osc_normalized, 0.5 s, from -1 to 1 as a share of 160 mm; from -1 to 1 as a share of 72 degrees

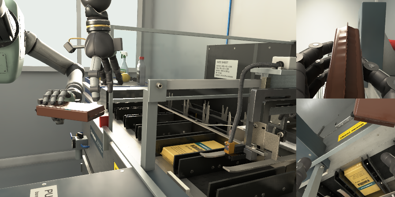R 348 -428 199, 8 -4 -100, 50 87 1, 105, tips 0 -62 145, 23 103 129, 0 61 146, -23 103 129. L 233 -257 116, -33 -94 1, 6 -3 -100, 28, tips 0 24 145, 23 -22 147, 0 -22 147, -23 -21 147. Camera 210 -1025 292, 40 90 -18, 91 -40 4

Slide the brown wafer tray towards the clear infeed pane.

[0.000, 0.000, 0.000, 0.000, 0.000, 0.000, -0.67, 0.000, 0.000, 0.000, 0.000, 0.000, 0.000, 0.000, 0.000, 0.000, 0.000, 0.000, 0.000, 0.011, 0.657, -0.071, -0.006, 0.000, 0.072, 0.80, 0.000, 0.000, 0.000, 0.000, 0.000, 0.000, 0.000, 0.000, 0.000, 0.000, 0.000, 0.000]
